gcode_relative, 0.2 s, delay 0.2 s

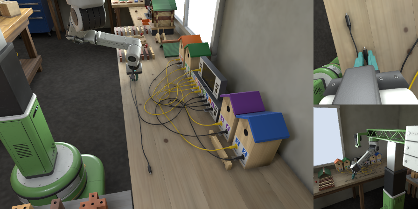R 514 285 19, 2 42 -91, 100 -4 0, 17. Base. Camera 422 -940 712, 15 79 -60, 98 -19 0

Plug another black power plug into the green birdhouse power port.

G91 G1 X0.0 Y0.0 Z0.0 A0.0 B0.0 C0.0 S0.0
